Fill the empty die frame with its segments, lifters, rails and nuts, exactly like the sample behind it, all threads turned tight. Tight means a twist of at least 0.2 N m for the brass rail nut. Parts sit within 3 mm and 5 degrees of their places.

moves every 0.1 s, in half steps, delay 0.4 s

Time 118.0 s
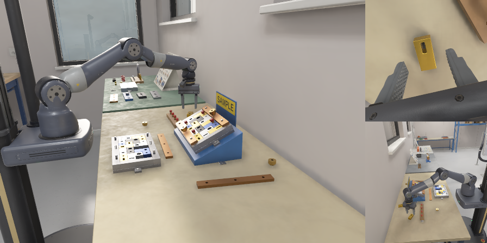C519 R509610607500600499401500515057e443526560

hold
R498496497
hold
hold
hold
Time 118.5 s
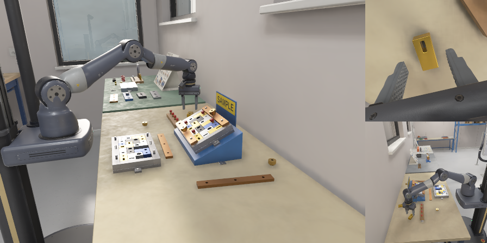C519 R509611608500600500402500518057e444527560

R498518497501502502486
R498536497501502502481
R499534496500502500500
R499520496
R498508497
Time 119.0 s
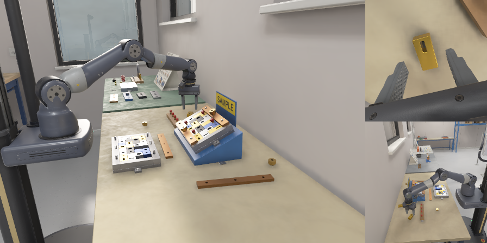C519 R509610608500600500402500518057e444526560

hold
hold
R499498498500500500462
hold
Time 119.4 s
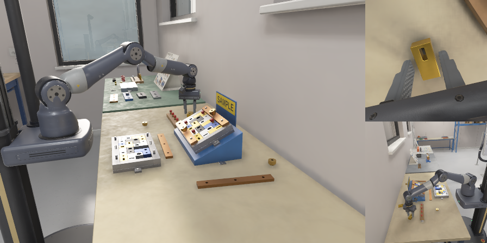C519 R509617607500600500402500520038e445529560

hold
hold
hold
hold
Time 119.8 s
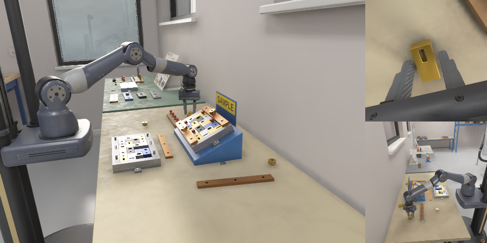C519 R509617607500600500402500520034e445529560

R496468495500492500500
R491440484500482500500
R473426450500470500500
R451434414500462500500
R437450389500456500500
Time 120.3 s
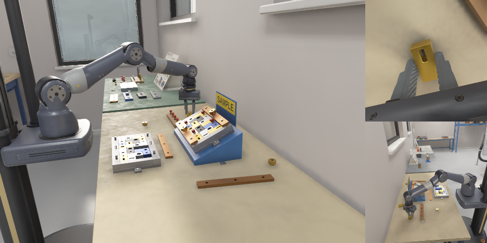C519 R509617607500600500402500519027e445530560

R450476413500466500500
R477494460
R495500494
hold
